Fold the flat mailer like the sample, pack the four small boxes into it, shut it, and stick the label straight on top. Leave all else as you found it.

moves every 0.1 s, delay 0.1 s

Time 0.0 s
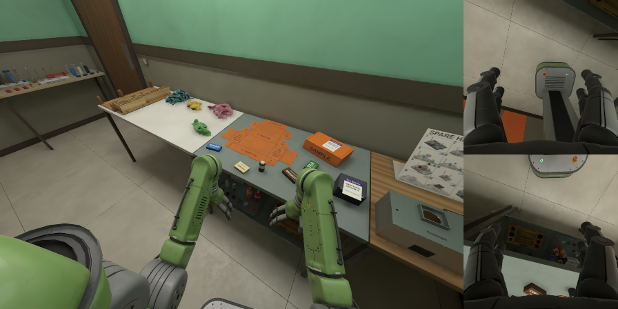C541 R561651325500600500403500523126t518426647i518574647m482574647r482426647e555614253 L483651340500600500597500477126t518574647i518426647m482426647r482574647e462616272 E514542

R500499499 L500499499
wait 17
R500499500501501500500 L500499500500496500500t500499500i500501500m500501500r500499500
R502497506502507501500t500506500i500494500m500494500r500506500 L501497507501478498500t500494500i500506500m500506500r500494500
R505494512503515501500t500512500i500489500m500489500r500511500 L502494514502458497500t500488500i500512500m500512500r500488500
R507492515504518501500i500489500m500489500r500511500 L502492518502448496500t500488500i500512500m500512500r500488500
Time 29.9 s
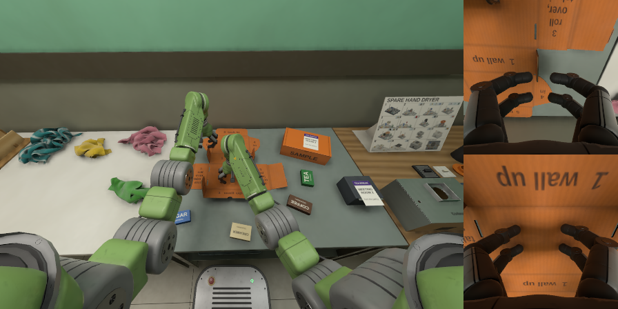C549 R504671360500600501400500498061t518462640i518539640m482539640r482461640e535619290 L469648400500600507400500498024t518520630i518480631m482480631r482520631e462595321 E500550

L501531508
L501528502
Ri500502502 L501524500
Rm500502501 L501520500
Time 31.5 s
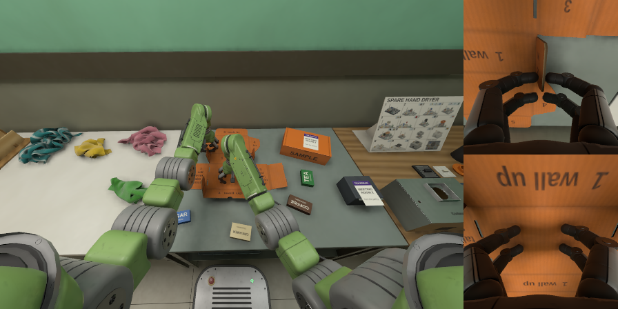C549 R504671360500600501400500499062t518461640i518539640m482539640r482461640e535619290 L470664404500600509400500498007t518513631i518490631m482490631r482510631e462600322 E500550

Lt500496500i500506500m500505500r500495500
Lt500496500m500505500r500495500
Ri500502502m500502501r500500501 Lt500499499i500504497m500503498r500496498
Lt500494495i500511492m500510493r500490493
Lt500489492i500518486m500516487r500483487
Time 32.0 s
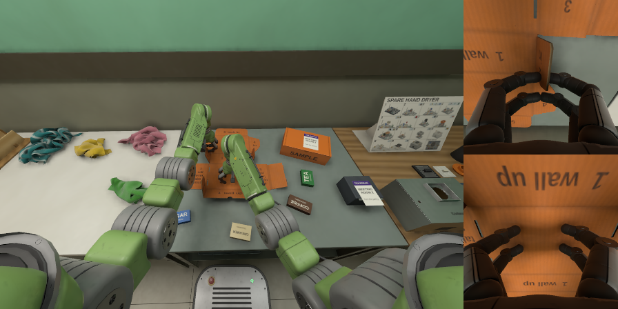C549 R504671360500600501400500498062t518461640i518539640m482539640r482461640e535619290 L470663404500600509400500498001t518510631i518493632m482494631r482506631e462600322 E500550

Rt500499501 Lt500488491i500520485m500518486r500482486
L501497499501501500500t500487492i500521485m500518488r500481487
L503493498504502500500m500518488
L503488494507503500500
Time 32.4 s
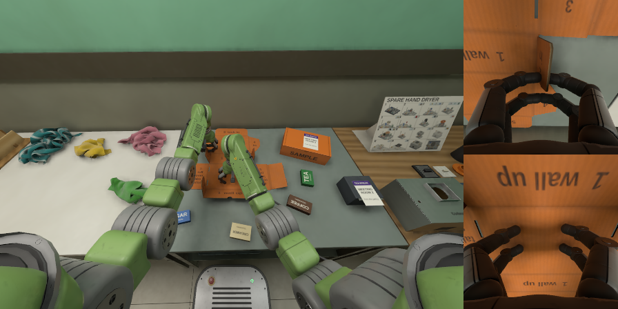C549 R504671360500600501400500498062t518462640i518539640m482539640r482462640e534619290 L470663404500600510400500499000t518509630i518494631m482495629r482505629e462602320 E500550

Rt501499500r500499501 L502484486509502501500i500522484r500482487
L502483480510501501500
L502484476511500500500
L501488474511500500500
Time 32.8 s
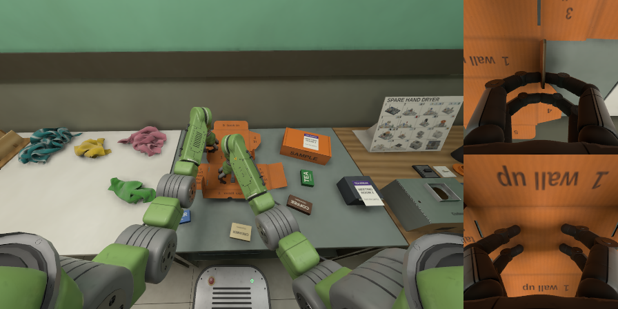C550 R504671360499600501400499498062t519462639i518539640m482540640r482462639e535619289 L471659399500598521400500501000t518508630i518495632m482494629r482505630e462611310 E500550

L501494471510500500500
Rr500498502 L501499470509500500500
L501504470509500500500
Rt499500501 L501509470509500500500
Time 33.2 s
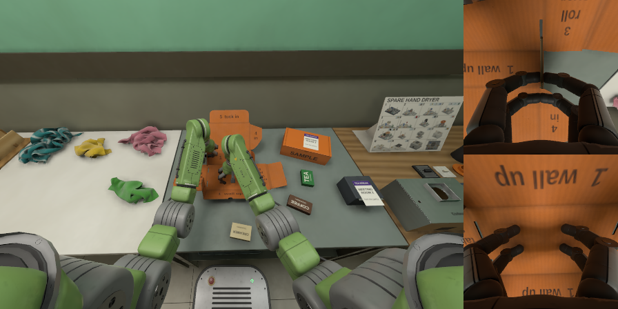C549 R504671360499600501400499498062t519461639i518539640m482540640r482462639e535619290 L472656387500592539400500501000t518508631i518495632m482494629r482505630e460626289 E500550

Ri500502501r500497502 L501514471509500500500
Rm500500501 L501516477507500500500
Rm500499500r500496502 L502518486
Rt500500501i500501501m500499500 L502518493
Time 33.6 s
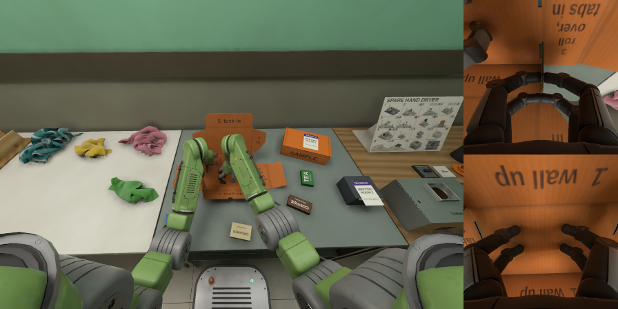C549 R504671360499600501400499498062t518462639i518540640m482540640r482463640e535619290 L471658379500586551400500501000t518509631i518495632m482494629r482505629e459632277 E500550

L501517496
Rr500495502
hold
Rm500498500r500494501
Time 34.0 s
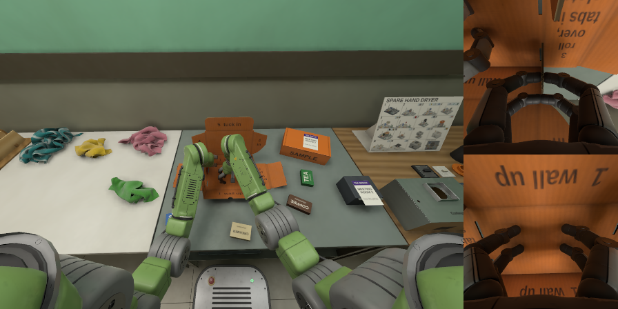C549 R504671361500600501400500498062t518462640i518540640m482540640r482463640e535619291 L471658379500585553400500501000t518509631i518495632m482495627r482506627e459634275 E500550

L501516496
Ri500500501 L501516492
Rm500498500r500493502 L501516491
Lt500486490m500519491
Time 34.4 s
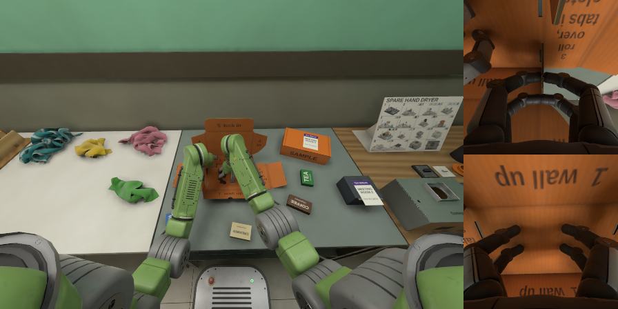C549 R504671361500600501400500498062t518462640i518540640m482540640r482462640e535619291 L471659377500585553400500501000t518509632i518495632m482495627r482506627e458634274 E500550

Rm500497500
hold
Rr500492502
R504499498t500504496i500494493m500494492r500503493
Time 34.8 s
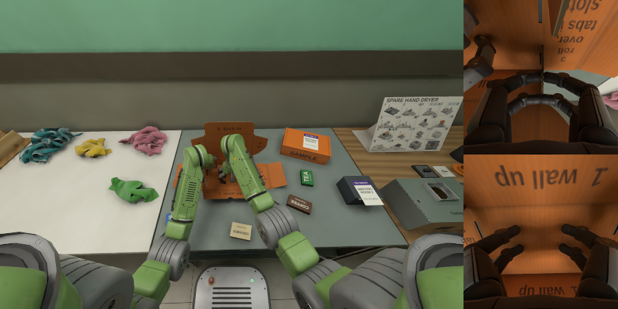C549 R504671361500600501400500498062t518462640i518539640m482539640r482462640e535619291 L472659377500585553400500501000t518509632i518495632m482495627r482506627e458634273 E500550

R507478497t500511491i500488491m500489491r500510491
R508456497t500511491i500488491m500489492r500512491
R508444496i500490496m500490497r500511496 L501514497
R514448492503500500500r500509499
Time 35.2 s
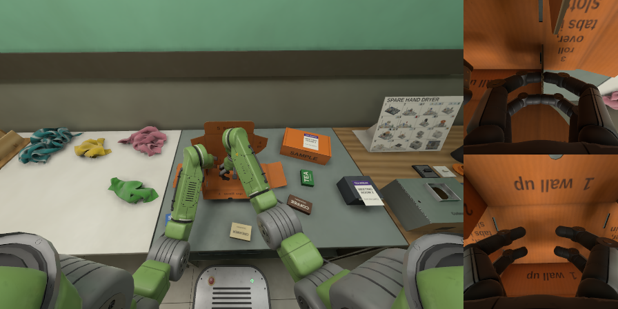C549 R506657359500600501400500498038t518473631i518527631m482527631r482472631e535613290 L471659376500585553400500501000t519509632i518495632m482495627r482506627e458634273 E500550

R525455488509500500500t500501500i500495500m500494500r500506500
R537468484515500500500t500502500i500496500r500504499
R547481480520499500500t500506500
R548495480521499499500t500510497i500490495m500490495r500511495
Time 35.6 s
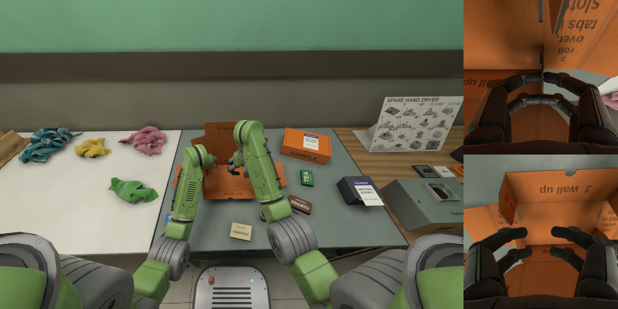C549 R520643353499598521400499497030t518475631i518522631m482521631r482478631e544615275 L472659376500585553400500501000t519509632i518495632m482495627r482506627e458634273 E500550

R541506482519500499500t500501500i500499500m500500499r500501500
R528515488513500499500t500501499i500495499m500496498r500504499e515521457
R513522495506500500500t500498501i500504502m500505502r500495502
R503523499t500500501
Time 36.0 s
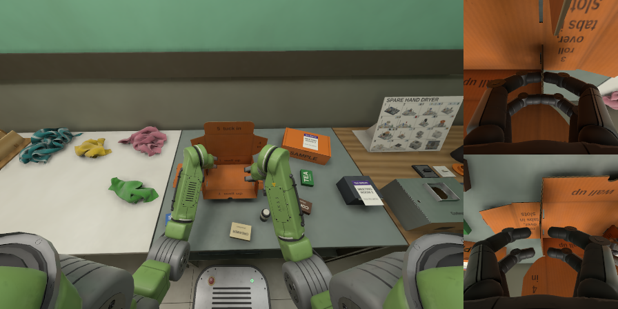C549 R532648349498592539400500497022t518479630i518517629m482517629r482483629e550625258 L471659376500585553400500501000t519509632i518495632m482495627r482506627e458634273 E500550

R499522500
R499515500
R500507500
hold
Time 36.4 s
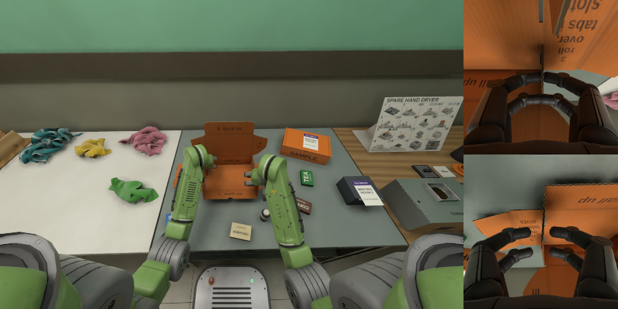C549 R532654349499592539400500497026t518479631i518521630m482521630r482479630e551628256 L471659376500585553400500501000t519509632i518495632m482495627r482506627e458634273 E500550

hold
hold
hold
R500501501
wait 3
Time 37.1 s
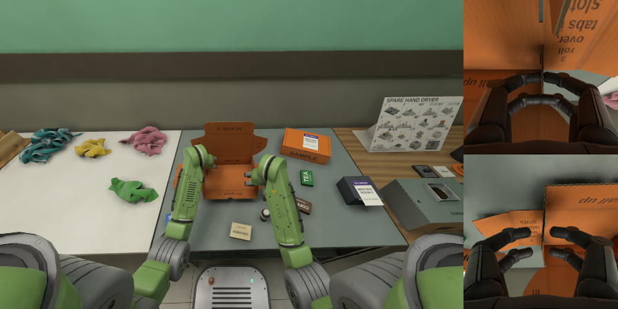C549 R532654349499592539400500497026t518479631i518521630m482521630r482479630e551628256 L471659376500585553400500501000t519509632i518495632m482495627r482506627e458634273 E500550

Rt500506500i500496500m500495500r500505500
hold
Rt500506500i500495500m500495500
Rt500503500i500495500m500495500r500505500
Rt500502500i500496500m500495500r500505500
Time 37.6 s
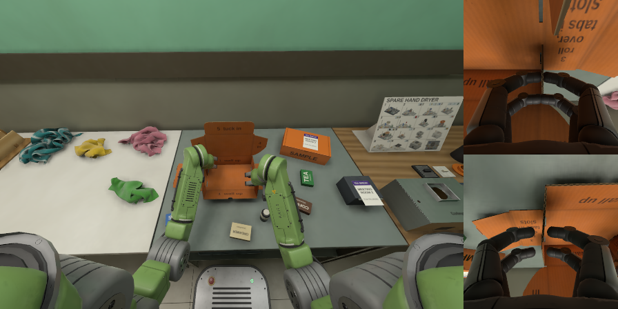C549 R532654349499592539400500497015t518485631i518516630m482516630r482484630e551628256 L471659376500585553400500501000t519509632i518495632m482495627r482506627e458634273 E500550

Rt500502500i500495500m500495500
Rt500503500i500495500m500495500r500505500
Rt500504500m500495500r500505500
Rt500504500i500495500m500495500r500505500
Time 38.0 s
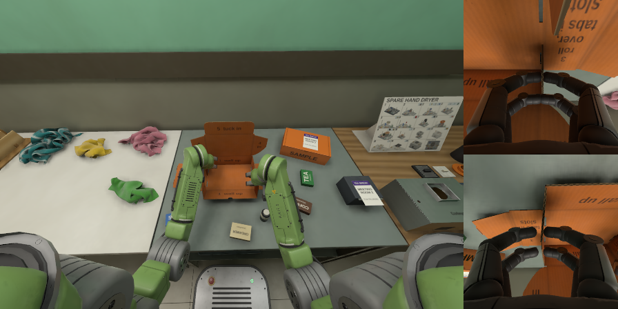C549 R532654349499592539400500497006t518488631i518511630m482510631r482490630e551628256 L471659376500585553400500501000t519509632i518495632m482495627r482506627e458634273 E500550

Rt500504500i500495500m500495500r500505500
Rt500504500i500495500m500496500r500505500
Rt500500499i500499500m500499500r500501500
Rt500502497i500496497m500496497r500504497
Rt500505496i500492494m500491494r500508494
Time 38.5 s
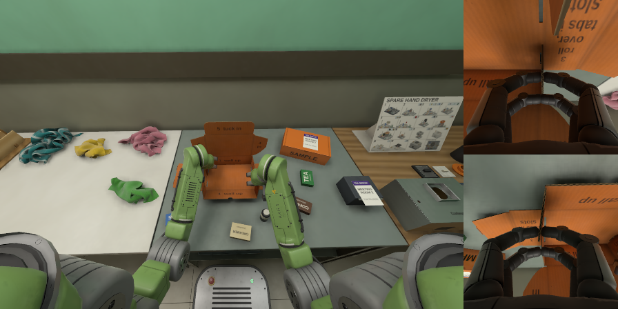C549 R532654349499592539400500497001t518491631i518508631m482507631r482493631e551628256 L471659376500585553400500501000t519509632i518495632m482495627r482506627e458634273 E500550

Rt500507495i500489493m500489492r500511493
Rr500510494
R499500505t500507496m500489493r500511494
R498502512
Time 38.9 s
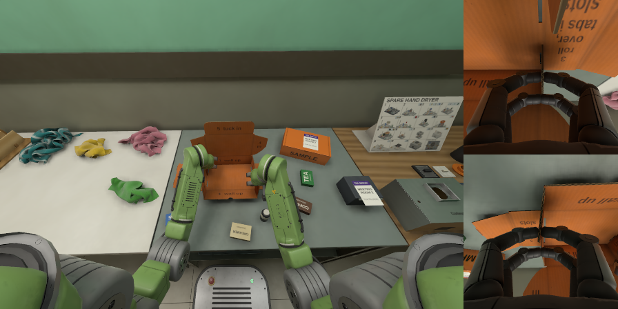C549 R532655349499592539400500497000t518492630i518507630m482506630r482494630e551628256 L472659376500585553400500501000t519509632i518495632m482495627r482506627e458634273 E500550

R497503518
R497504519
R497506520502500500500
R496509520503500500500
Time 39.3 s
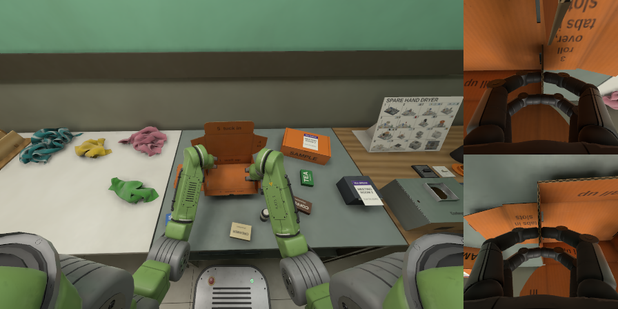C549 R531655356499592539400500497000t518492629i518507629m482506630r482494630e549628263 L472659376500585553400500501000t519509632i518495632m482495627r482506627e458634273 E500550

R497511520503500500500
R498513519503500500500
R499514518
R499515517503500500500
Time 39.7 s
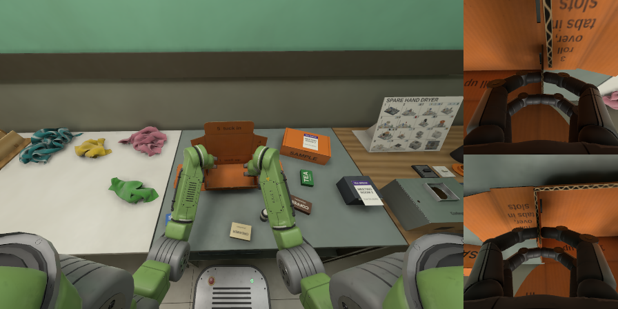C549 R530658365499590543400500497000t518492629i518507629m482506630r482494630e548629268 L471659376500585553400500501000t519509632i518495632m482495627r482506627e458634273 E500550

R499516513
R499516507
R500513502
hold
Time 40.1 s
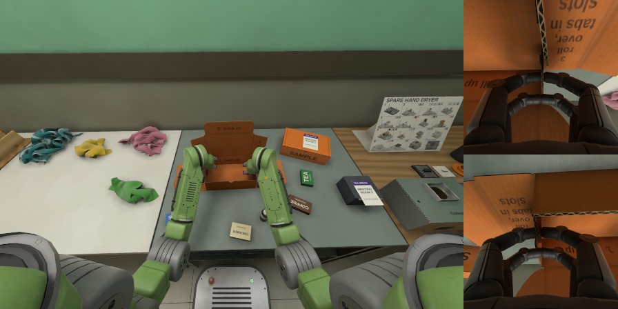C549 R530662369499589546400500496000t518492629i518507629m482506629r482495629e548630270 L471659376500585553400500501000t519509632i518495633m482495627r482506627e458634273 E500550

hold
hold
L501510499t500493495i500512492m500510496r500489496
L501507499t500500501i500501500m500501500r500499500
L500502499t500501500i500499500m500499500r500501500
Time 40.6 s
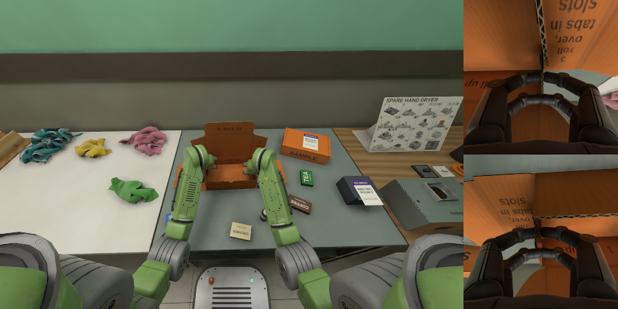C549 R530662369499589546400500497000t518492629i518507629m482506629r482495628e548631270 L472659376500585552400500501000t519509633i518495633m482495627r482506628e458634273 E500550

L500494498t500502499i500498499
L496477490t500502498i500498499m500498500r500502500
L490462483498497499500t500502499i500498499m500498500r500502500
L480468482495486495500t500505499i500490499m500493501r500507501
